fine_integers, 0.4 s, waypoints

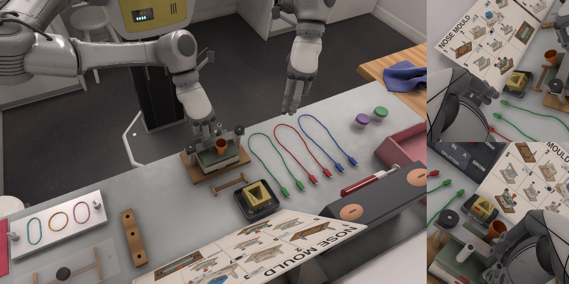R 560 -19 114, 0 0 -100, 100 1 0, 2, tips 17 40 134, 27 58 135, 6 59 134, -12 46 60. L 599 213 203, 0 0 -100, -83 56 0, 104, tips 9 10 133, 25 -112 135, 7 -112 135, -11 -44 71. Base. Camera 1002 -200 716, -53 26 -81, 42 91 1
56036,-1898,11410,22106,22307,37,171,1693,4039,13356,2653,5787,13513,622,5873,13429,-1160,4644,6007,59946,21327,20299,-14642,27743,-20,10370,873,1024,13298,2546,-11237,13489,715,-11218,13538,-1074,-4369,7143,0,0,0

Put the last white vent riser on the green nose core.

56030,-1919,11629,22122,22314,0,0,1885,6001,12666,2362,4898,13179,619,4979,13038,-1162,4647,6000,59949,21319,20343,-14638,27740,-15,10370,847,982,13324,2535,-11153,13497,709,-11239,13535,-1070,-4365,7078,-5,-8,1
